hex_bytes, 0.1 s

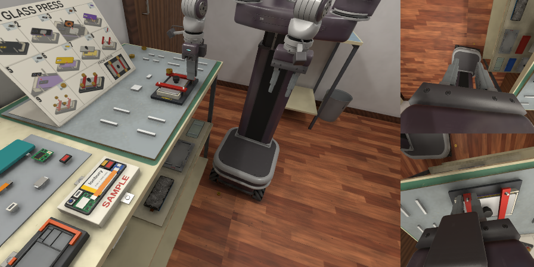R -11 351 709, 0 100 -1, -28 -1 -96, 21. L 265 304 545, 0 100 1, -90 -1 43, 40. Base. Camera 1253, 4 68 73, 100 -6 0

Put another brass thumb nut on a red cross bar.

7FA7FB8018047EFAE6C6880080080080080080093B800800800
